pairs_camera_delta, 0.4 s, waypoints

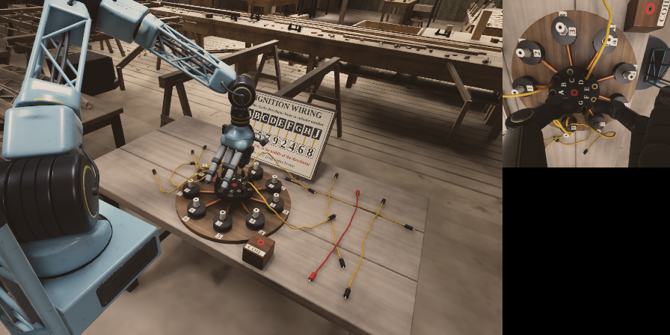R -47 7 1020, -7 84 55, -52 44 -73, 24, tips 0 -25 158, 30 123 158, 0 22 160, -30 125 157. Base. Camera 1621, 6 -82 -56

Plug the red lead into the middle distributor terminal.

position x=+44 y=-21 z=-28 rotation rx=+0.3 ry=-7.5 rz=-4.9 grip=-1 thumb thumb_x=+0 thumb_y=+0 thumb_z=+0 index index_x=+0 index_y=+2 index_z=-1 middle middle_x=+0 middle_y=+0 middle_z=+0 ring ring_x=+0 ring_y=+0 ring_z=+0 | base forward=+0 left=+0 turn_left=+0.0
